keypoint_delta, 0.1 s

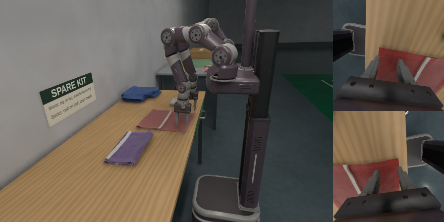R 141 548 1376, -6 100 0, 97 6 -24, 50. L 68 546 1144, -6 100 2, -97 -7 24, 50. Base. Camera 1401, -2 38 93, 100 5 0

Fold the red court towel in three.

R507515497503500501504498501 L507516500503500495504498496
